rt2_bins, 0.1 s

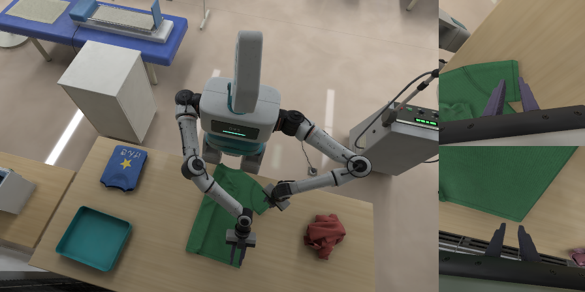R 626 126 828, 63 3 -77, -10 99 -5, 30. L 320 240 823, -4 -6 -100, 58 81 -7, 30. Base. Camera 700 32 2100, -45 -8 -89, -21 98 2

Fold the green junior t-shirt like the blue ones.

0 127 131 123 129 126 135 195 128 129 124 129 129 124 195 128 128 128
